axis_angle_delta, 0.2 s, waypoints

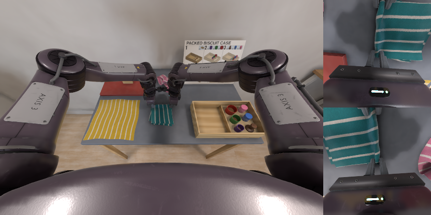R 552 -63 17, 0 7 -100, 100 1 0, 13. L 551 58 20, 0 -7 -100, -100 -1 0, 14. Base. Head 0 56. Camera 128 0 624, 55 0 -83, 0 -100 0

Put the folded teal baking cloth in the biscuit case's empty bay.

right position: -0.4 0.0 0.0; rotation: -0.34 -0.76 -0.55 0.1; gripper: 0.9
left position: -0.4 0.0 0.0; gripper: 0.9
base: 0.0 0.0 0.0
